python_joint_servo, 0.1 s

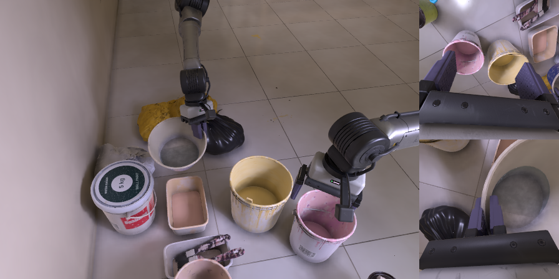R joints 17 29 -69 92 -148 52 -36, 329 -72 282, 11 34 -93, 99 6 14, 7. L joints -21 34 0 121 31 -87 -131, 297 360 419, 13 -3 -99, 53 -84 10, 94. Torso joints 32. Base. Camera 681 520 953, -39 -58 -71, -83 55 0
right.servo_j([0.301, 0.499, -1.211, 1.605, -2.582, 0.913, -0.630])
right.gripper.move(0.007)
left.servo_j([-0.369, 0.590, 0.004, 2.108, 0.538, -1.522, -2.285])
left.gripper.move(0.094)
torso.move(0.032)
base.move(0.000, 0.000, 0.000)

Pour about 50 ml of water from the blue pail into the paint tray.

right.servo_j([0.326, 0.415, -1.256, 1.473, -2.597, 1.009, -0.636])
right.gripper.move(0.000)
left.servo_j([-0.369, 0.590, 0.003, 2.108, 0.538, -1.522, -2.285])
